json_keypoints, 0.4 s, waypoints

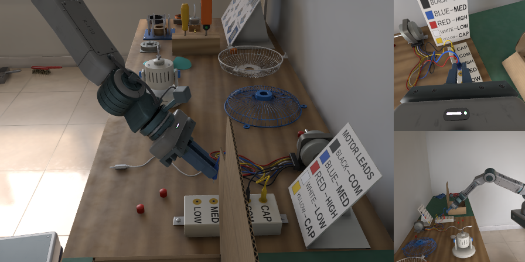R 743 -335 119, 69 -28 -66, -36 -93 1, 10. Camera 629 -919 589, 13 83 -54, 99 -15 -1
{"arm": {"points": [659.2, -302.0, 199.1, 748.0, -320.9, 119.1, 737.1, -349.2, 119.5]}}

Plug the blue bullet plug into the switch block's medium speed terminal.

{"arm": {"points": [648.3, -296.1, 155.1, 742.9, -323.9, 85.8, 735.1, -342.7, 85.8]}}
